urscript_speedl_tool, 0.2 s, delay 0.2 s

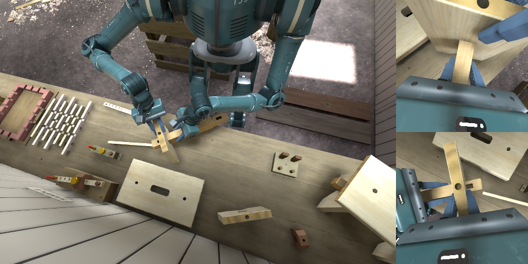R -213 649 249, 16 90 -40, -93 0 -36, 22. L -152 711 249, -54 81 -22, -36 1 93, 33. Base. Camera 826, -9 94 34, 100 9 0

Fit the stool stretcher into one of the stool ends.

speedl(in_tool([0.000, 0.000, 0.000, 0.00, 0.00, 0.00]), a=5) # right
rq_move(253) # right
speedl(in_tool([-0.003, 0.001, -0.003, 0.00, 0.00, 0.00]), a=5) # left
rq_move(126) # left
set_base([0.000, 0.000, 0.00])
